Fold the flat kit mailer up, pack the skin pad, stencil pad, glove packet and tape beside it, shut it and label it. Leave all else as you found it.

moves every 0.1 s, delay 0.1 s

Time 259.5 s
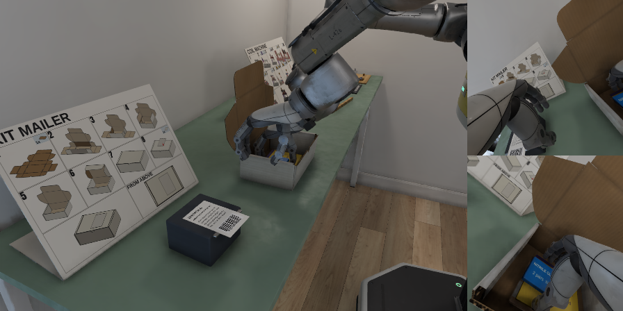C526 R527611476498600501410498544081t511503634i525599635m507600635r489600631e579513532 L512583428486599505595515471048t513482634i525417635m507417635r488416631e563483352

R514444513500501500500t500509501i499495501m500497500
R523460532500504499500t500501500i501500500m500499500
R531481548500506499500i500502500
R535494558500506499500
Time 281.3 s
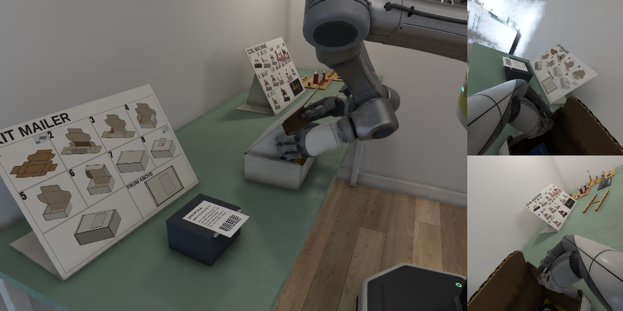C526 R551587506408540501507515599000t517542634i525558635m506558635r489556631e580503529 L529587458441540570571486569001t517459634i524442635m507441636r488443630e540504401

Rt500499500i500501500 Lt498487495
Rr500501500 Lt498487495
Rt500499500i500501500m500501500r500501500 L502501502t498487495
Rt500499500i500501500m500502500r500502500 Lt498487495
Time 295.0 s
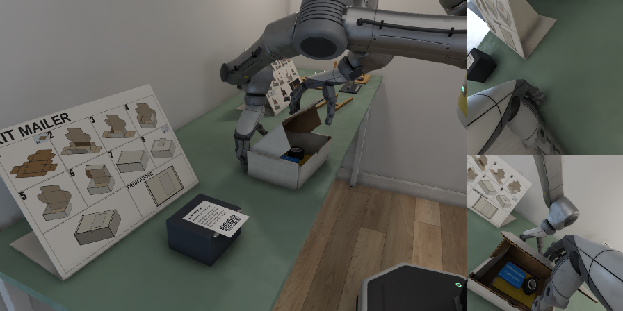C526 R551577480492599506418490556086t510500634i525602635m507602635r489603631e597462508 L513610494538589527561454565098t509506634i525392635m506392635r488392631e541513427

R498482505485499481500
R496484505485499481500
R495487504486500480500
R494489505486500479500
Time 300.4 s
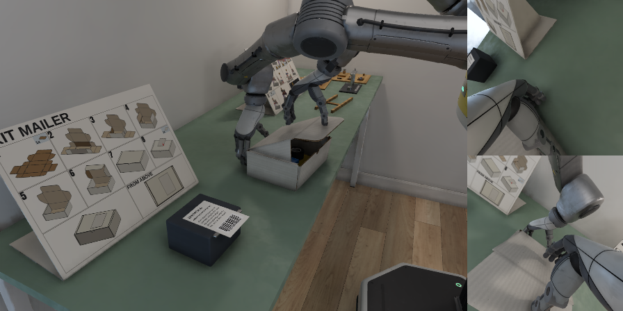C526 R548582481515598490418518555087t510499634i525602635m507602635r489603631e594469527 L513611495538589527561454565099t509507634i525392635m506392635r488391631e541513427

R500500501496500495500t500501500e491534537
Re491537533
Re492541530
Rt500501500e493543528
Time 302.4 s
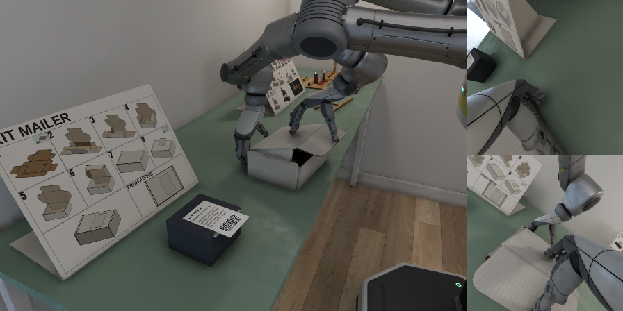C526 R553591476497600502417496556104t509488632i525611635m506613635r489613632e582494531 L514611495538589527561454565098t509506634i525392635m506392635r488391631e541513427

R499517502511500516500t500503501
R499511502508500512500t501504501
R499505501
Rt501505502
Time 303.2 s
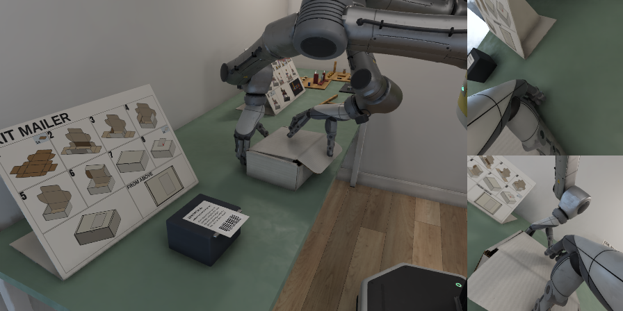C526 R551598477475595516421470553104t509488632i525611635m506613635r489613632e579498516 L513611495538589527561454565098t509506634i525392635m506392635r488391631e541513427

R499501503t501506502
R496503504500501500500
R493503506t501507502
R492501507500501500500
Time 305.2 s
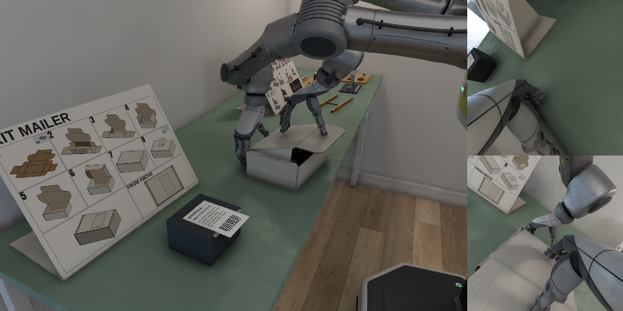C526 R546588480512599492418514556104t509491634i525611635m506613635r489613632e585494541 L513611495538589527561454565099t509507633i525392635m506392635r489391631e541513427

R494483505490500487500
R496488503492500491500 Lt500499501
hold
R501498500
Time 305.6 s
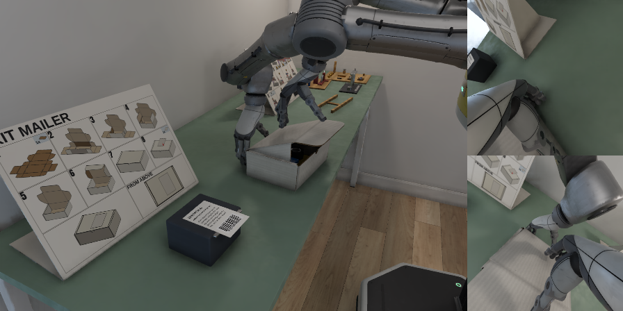C526 R544582481527594481422533553104t509490633i525611635m506613635r489613632e588496550 L513611495538589527561454565099t509507634i525392635m506392635r489391631e541513427

hold
hold
R510499493502500503500 Lt500500499
R522499483506500507500
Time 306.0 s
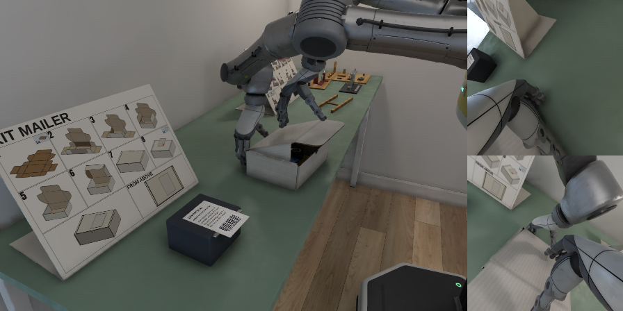C526 R545582481527594481422533553104t509490633i525611635m506613635r489613632e588496551 L513611495538589527561454565098t509506634i525392635m506392635r489391631e541513427

R529500477509500511500
R529502477511500514500 Lt500501500
R520507485511500515500
R511512493511500515500
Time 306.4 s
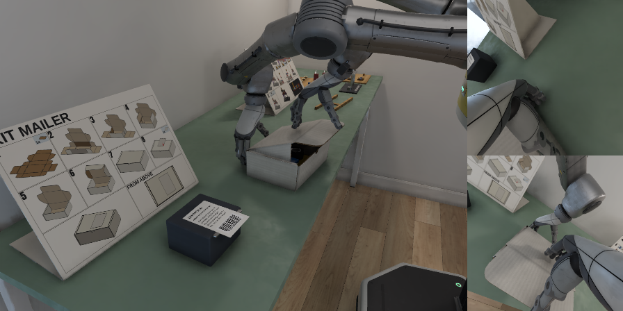C526 R555583473510599493418513556104t509490633i525611635m506613635r489613632e586490540 L514610495538589527561454565098t509506633i525392635m506392635r489391631e541513427

R502511500507500511500
R497506503
R495503505500500500500
R495502505
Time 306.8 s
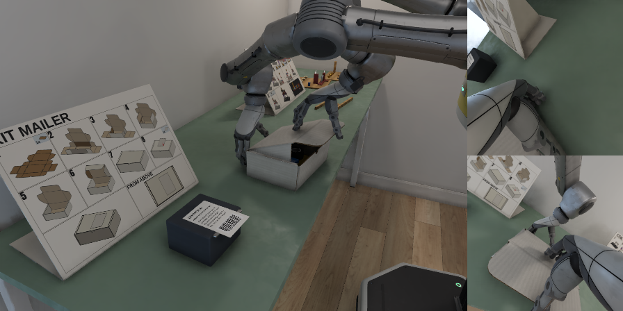C526 R554587474498600501417498556104t509488632i525611635m506613635r489613632e584489529 L513611495538589527561454565098t509506634i525392635m506392635r489391631e541513427

R495502504502500502500
R497504503506500508500t501505502
R498505503508500512500t501508503
R497504503508499512500t501510504
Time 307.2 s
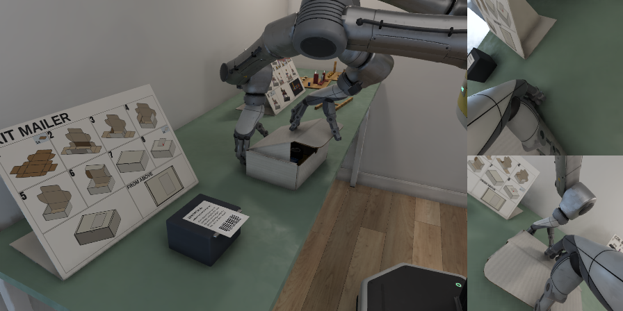C526 R553588475493600505418491556104t508483630i525611635m506613635r489613632e583489528 L513610495538589527561454565098t509506634i525392635m506392635r489391631e541513427

R497502503506500508500t502512504 Lr500500501
R498501503503500504500t502513504
Rt502515505
Rt502514504 Lr499501500
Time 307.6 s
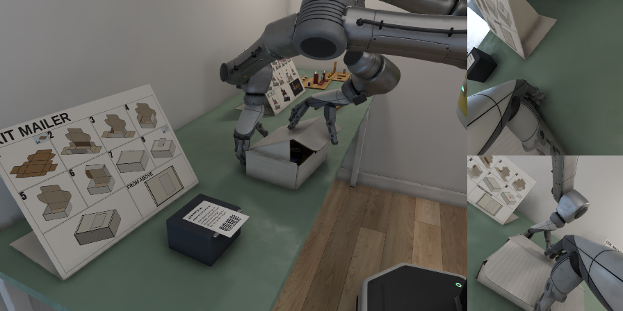C526 R551589476483598511419480555104t508484630i525611635m506613635r489613632e582490521 L513610495538589527560454565097t509506634i525392635m506392635r489390632e541513427

Rt501511503 Lt500501500
Rt501508502
hold
R498500502501500502500
R495500505503500504500 Lt500502499
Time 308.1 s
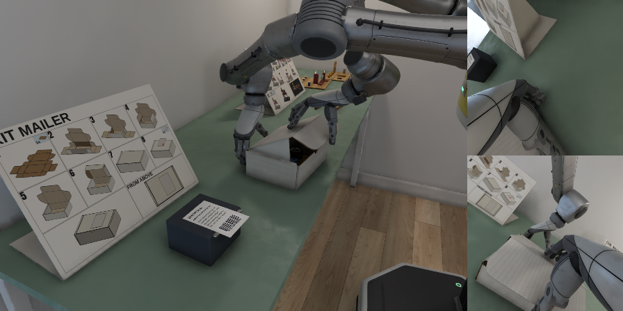C526 R551589476483598511419480555104t509488632i525611635m506613635r489613632e582490521 L513610495538589527560454565097t509505634i525392635m506392635r488391632e541513427

R491500508504500505500t501509503
R489500509504500505500
R489500510503501504500t501510503
R489501510502502503500
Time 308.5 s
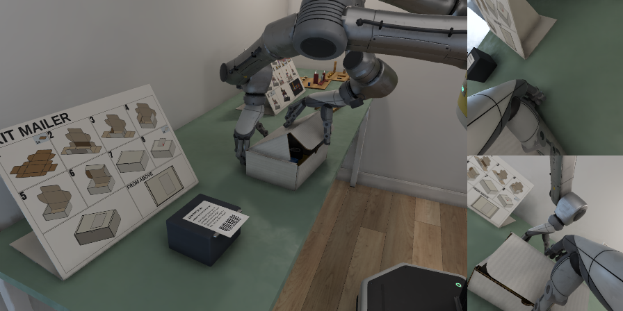C526 R548590478478596515420473554104t509489633i525611635m506613635r489613632e582490519 L513610495538589527560454565098t509506633i525392635m506392635r488391632e541513427

R489501511501503502500
R490501511501504501500 Lt500502500
R491500511501506502500t501505501 Lr500500499
R491500511502507502500t501504501
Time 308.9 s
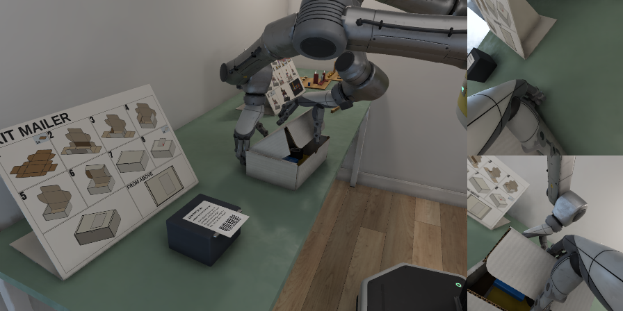C526 R544590482476595518423470556104t509492634i525611635m506613635r489613632e582491520 L513610495538589527560454565098t509506633i525392635m506392635r488391632e541513427

R491501510502507503500t500503501
R491500510503507504500t500502501
R493500509503506504500t500502501
R497499506 Lr500500501
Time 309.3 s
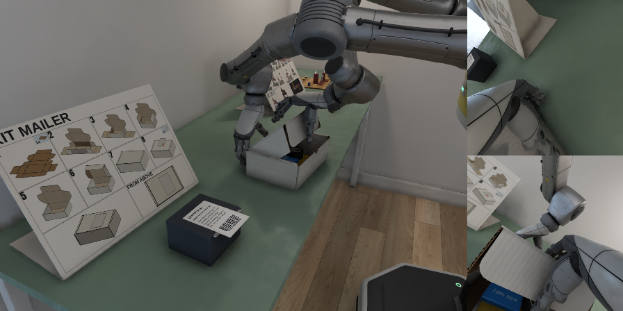C526 R539590486475594523430466563104t509492634i525611635m506613635r489613632e581493519 L513610495538589527560454565098t509506634i525392635m506392635r488391631e541513427

R500499502501501501500
Rt500503501
hold
R500499501498500498500
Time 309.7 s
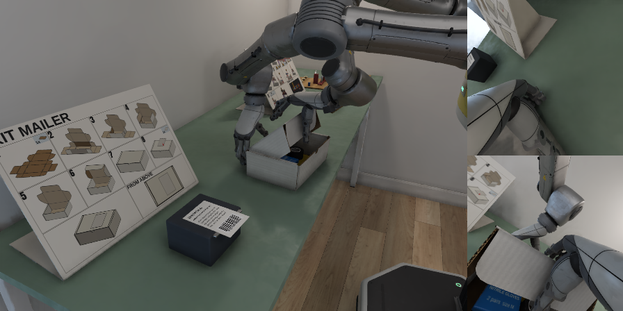C526 R538590488474593526433463565104t509491633i525611635m506613635r489613632e581493518 L513611495538589527560454565098t509506634i525392635m506392635r489391632e541513427

R500498503491500491500
R499497505485500485500t500502500
R499496506484499483500
R501496503486498486500t500499500i500498500m500497500r500497500
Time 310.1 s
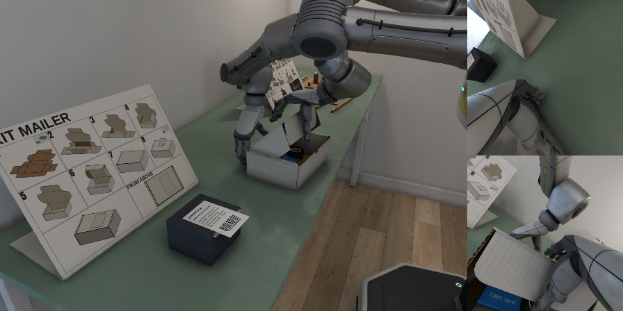C526 R538590488484597516430478568104t509491633i525611635m506613635r489613632e582493527 L513611495538589527561454565098t509506634i525392635m506392635r489391632e541513427

R503494499492497492500i500496500m500495500r500495500
R504494497496497497500i500495500m500495500 Lt500501500
R504493496498496499500i500496499m500495500r500496500
R505493496499496500500i501498498m500494500r500494500
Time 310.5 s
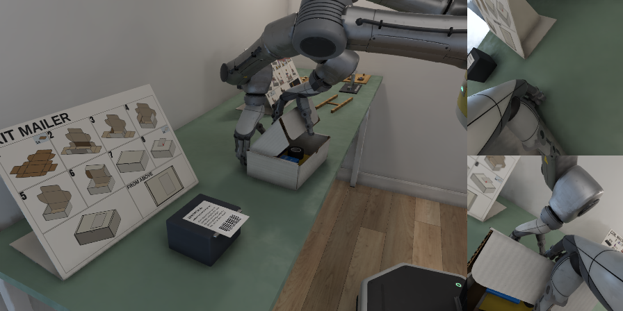C526 R539589488497600503426496567102t508487632i524603637m506608635r489609632e584492536 L513611495538589527561454565098t509507634i525392635m506392635r489391632e541513427

R505494495501496502500i501498498r500491500
R506495494503496503500i500508499m500494500r500490500
R506495494503495503500m500492500r500491500 L501499500501500500500t500500499
R506495495502496503500t500506502i500498500m500501500r499500500
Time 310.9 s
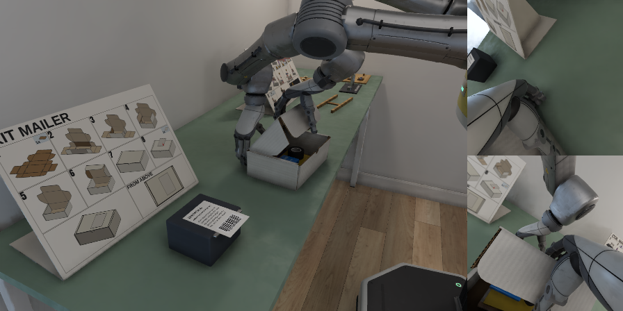C526 R540587486495600504422493563099t508488632i525604636m506602635r489600631e585490536 L513611495538589527561454565098t509507634i525392635m506392635r489391632e541513427

Rt500511503i500491500m500501500r499500500
R503499499t500512503i500492500
Rt500509502m500498500r501499500 L501499500t500500501
Rt499506501m500497500r501498500
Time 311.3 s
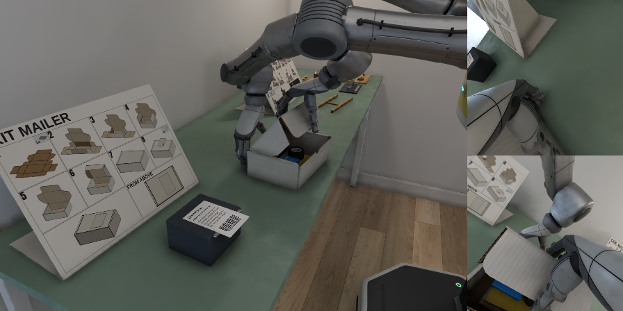C526 R542585484492599506420490560093t509493634i525601636m506602635r488600631e585488534 L513610495538588528561454565098t509506633i525392635m506392635r489391632e541513427

Rt499505501i500496501
Rt499504501 Lt500499500
R501499499499500498500t500502500i500499500m500499500r500499500
R502497498497500496500t500501500i500501500m500501500r500501500
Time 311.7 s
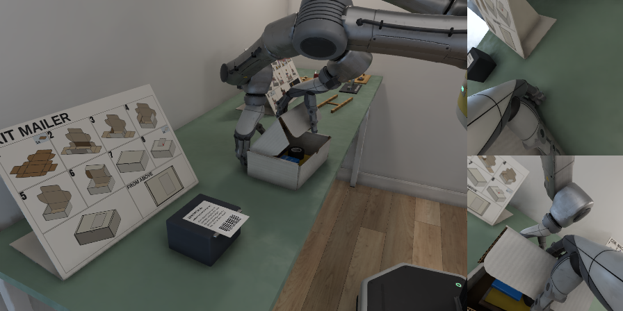C526 R542585484492599506421490560091t509494634i525601636m506602635r489600631e585488534 L513611495538588528561454565098t509506634i525392635m506392635r489391632e541513427

R507491494498498498500t500499500
R512483489501495501500i500501500m500501500r500501500
R513477488499495498500t500501500
R511474491495497492500t500501500i500501500m500502500r500502500
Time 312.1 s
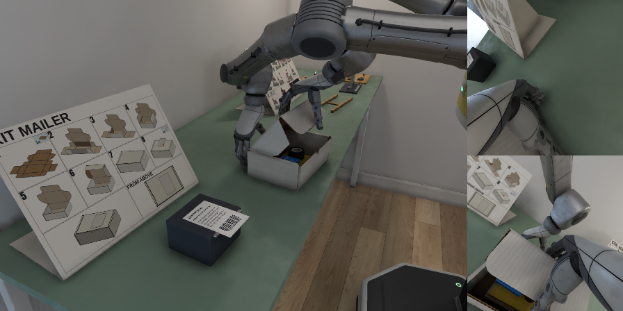C526 R544581481493600505418491556096t509492634i525604635m506604635r489602631e586486534 L513611495538588527561454565098t509506634i525392635m506392635r489391632e541513427

R505478498491500488500t500499500i500504500m500506500r500506500
R500483502490500486500t500501500i500505500m500502500r500502500e508502525
R498489503i500501500r500502500
R500492501498500498500t500501500m500499500r500499500
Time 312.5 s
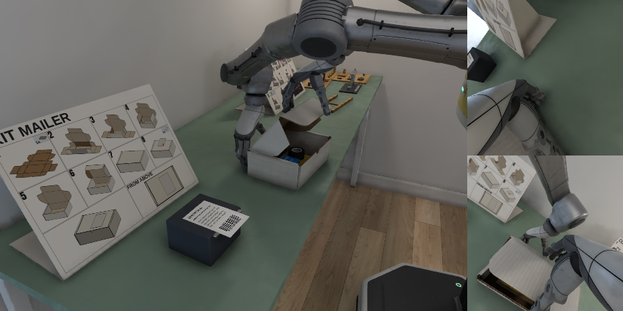C526 R546573480510599494417511555099t509493634i525609635m506608635r489606631e590483541 L513611495538588527561454565098t509506634i525392635m506392635r489391632e541513427

R502494500501500502500t500502500i500495500m500496500r500497500
R503494499502500504500t501505500i500495500m500494500r500495500
R502495500503500504500t501508500i500496500r500494500
R502495501503500504500t502509500i500495500m500495500r500494500 L501499500
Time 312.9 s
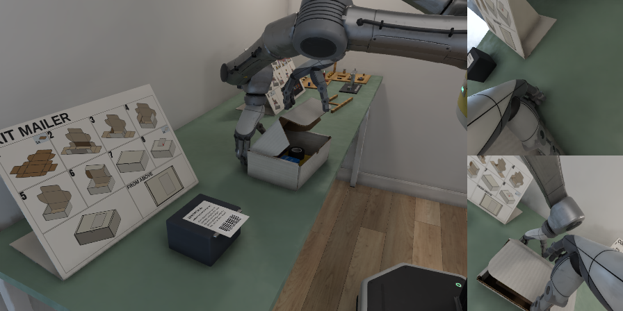C526 R547571480507600495417508555089t510498634i525603636m506603635r489602631e591481542 L513610495538588528561454565098t509506634i525392635m506392635r489391632e541513427

R502495501503500504500t502510500i500493500m500495500r500495500
R502494500502500504500t501504500i500496500m500495500r500495500
R502495500502500503500t501504500i500496500m500495500r500496500
R501497500501500501500i500496500m500495500
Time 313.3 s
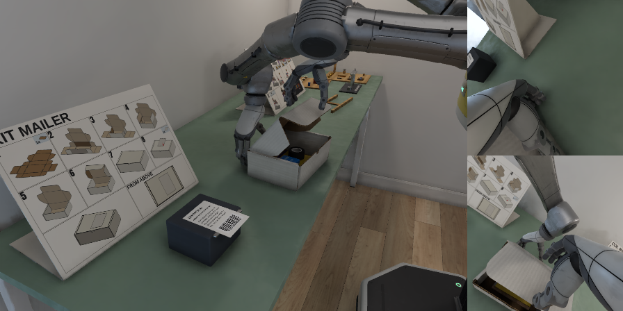C526 R547569480501600499417502556073t512507634i525596636m506597635r489595631e591479540 L513610495538588527561454565098t509506634i525392635m506392635r489391632e541513427

Rt500507500m500498500
R501500500t500499500i500500499
Rt500502500i500498500m500499500
Rt500498500i500499500
R502503500501500501500
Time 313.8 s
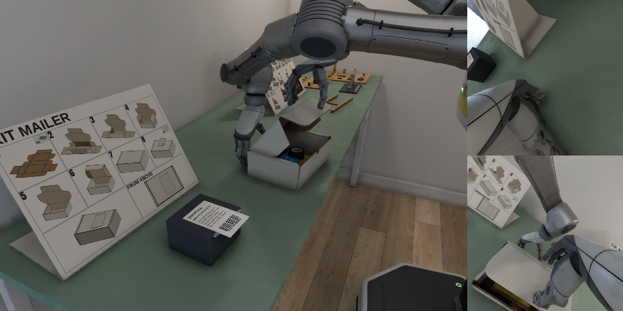C526 R547569481501600499417501556067t512510634i525593635m506593635r489593631e591478540 L513610495538588527561454565098t509506634i525392635m506392635r489391632e541513427

R501512500503500504500
R501521499505501508500
R501525499508501512500
R500526500509500513500
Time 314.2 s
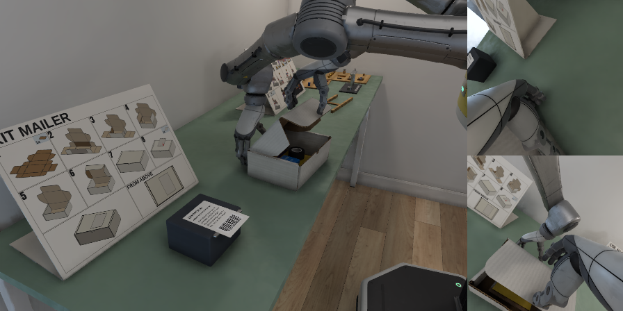C526 R546573481496600503417495556067t512509634i525592635m506592635r489593631e590480536 L514610495538588527561454565098t509506634i525392635m506392635r489391632e541513427

R500525500508500512500
R500525500506500510500
R501526500505500508500t500502500
R501522501504500506500t500503500
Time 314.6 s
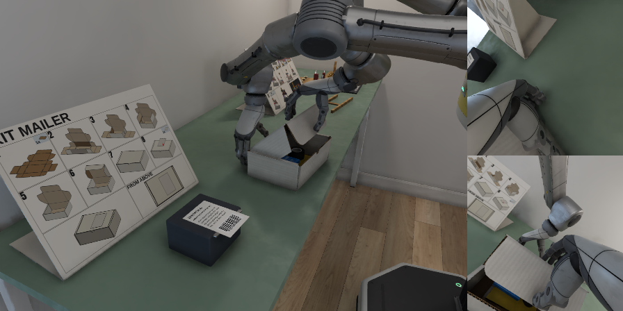C526 R546584481480597513420476555068t512508634i525592635m506592635r489593631e585485524 L514610495538588528561454565098t509506634i525392635m506392635r489391632e541513427

R501512501
R501504500
Rt501504500
hold
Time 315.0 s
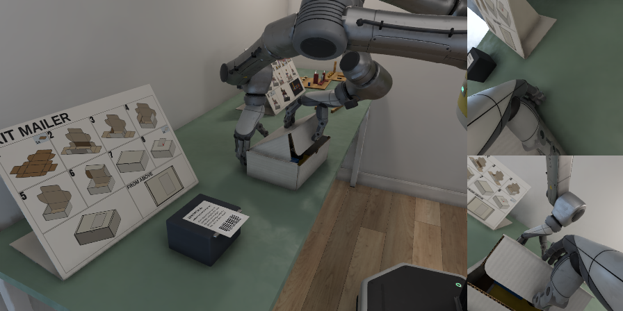C526 R545590481475595517421470554069t512508634i525592635m506593635r489593631e582489520 L513610495538588528561454565098t509506634i525392635m506392635r489391632e541513427

R502502500502500502500t501505500
R504508499505500506500m501499500 Lt500501500
R506514497507500510500
R507515496507500510500
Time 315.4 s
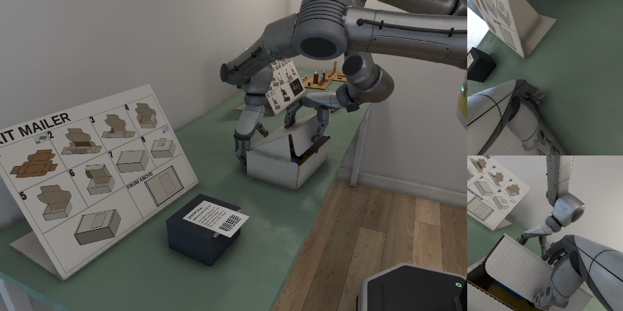C526 R546591481471594520422465553068t512509634i525593635m506593635r489593631e582491516 L513610495538588527561454565097t509506634i525392635m506392635r489391632e541513427

R507511496t501505500 Lr500500499
R504504497497500495500
R503499498491499487500i499498500
R502496499488499483500i499497500m500497500 Lr500499500
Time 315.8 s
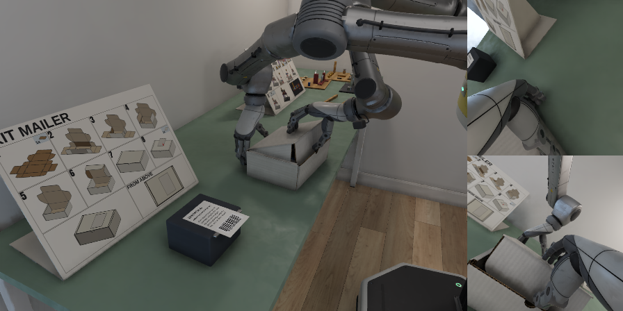C526 R547595480466591524425458551068t512510634i525594635m507594635r489593631e580496510 L513610495538588528561454565098t509506634i525392635m506392635r489392631e541513427

R502497499487500482500
R501499499487500481500t500501500m499496500 Lr500500501
R501501500488500483500t500497500i501499500m499496500
R501503500489500486500i501500500m500495500
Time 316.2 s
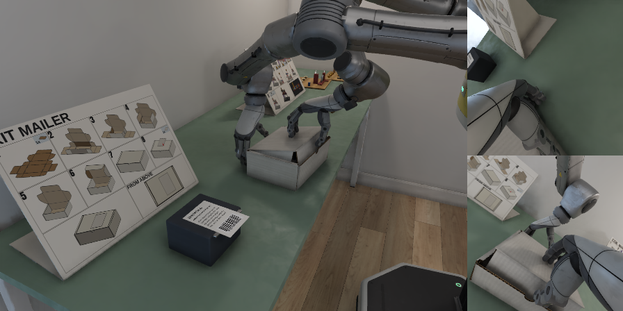C526 R549595478489599508418487555064t512513634i524591635m507594635r489593631e582493525 L513610495538588528561454565098t509506634i525392635m506392635r488391631e541513427

R501504500491500489500m500495500
R502505500493500490500i500501500
R501505500494500492500t500499500
R501506501495500493500
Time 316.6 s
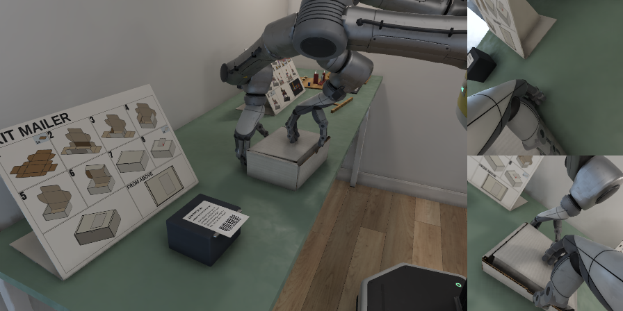C526 R549596478507600496417508556065t512511634i525591635m506591635r489593631e583496536 L513610495538588528561454565098t509506634i525392635m506392635r489391632e541513427

R500505501496500495500m500501500
Rm500503500
hold
Rm500503500
